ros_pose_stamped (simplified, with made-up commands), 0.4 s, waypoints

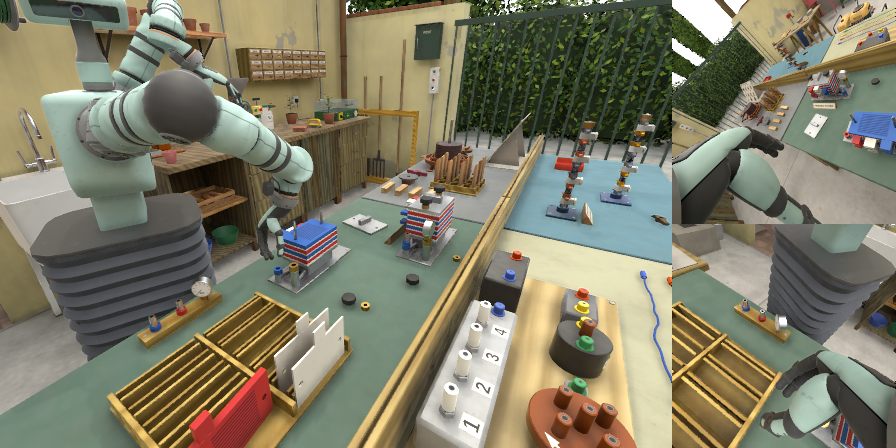R 275 -399 166, -11 -53 -84, -43 79 -44, 30, tips 13 18 105, 18 60 105, 3 61 106. L 283 -47 452, -1 1 -100, -100 -3 1, 81, tips 13 10 103, 18 -89 104, 3 -90 105. Base. Camera 106 -1010 537, 43 79 -44, 87 -49 -3
right_pose: {position: {x: 0.2754, y: -0.3985, z: 0.1665}, orientation: {x: 0.197, y: -0.939, z: 0.259, w: 0.114}}
right_gripper: {position: 0.0300}
right_thumb: {thumb_x: 0.0129, thumb_y: 0.0179, thumb_z: 0.1048}
right_index: {index_x: 0.0175, index_y: 0.0603, index_z: 0.1054}
right_middle: {middle_x: 0.0033, middle_y: 0.0606, middle_z: 0.1056}
left_pose: {position: {x: 0.2828, y: -0.0475, z: 0.4519}, orientation: {x: -0.717, y: 0.697, z: 0.009, w: 0.001}}
left_gripper: {position: 0.0806}
left_thumb: {thumb_x: 0.0127, thumb_y: 0.0103, thumb_z: 0.1033}
left_index: {index_x: 0.0178, index_y: -0.0891, index_z: 0.1042}
left_middle: {middle_x: 0.0034, middle_y: -0.0896, middle_z: 0.1052}
base: {forward: 0.0000, left: 0.0000, turn_left: 0.000}

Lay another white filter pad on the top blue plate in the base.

right_pose: {position: {x: 0.2586, y: -0.5410, z: 0.1887}, orientation: {x: 0.202, y: -0.965, z: 0.103, w: 0.133}}
right_thumb: {thumb_x: 0.0131, thumb_y: 0.0180, thumb_z: 0.1048}
right_index: {index_x: 0.0175, index_y: 0.0604, index_z: 0.1053}
right_middle: {middle_x: 0.0033, middle_y: 0.0604, middle_z: 0.1056}
left_pose: {position: {x: 0.2830, y: -0.0473, z: 0.4519}, orientation: {x: -0.717, y: 0.697, z: 0.010, w: 0.001}}
base: {forward: 0.0001, left: 0.0001, turn_left: 0.000}
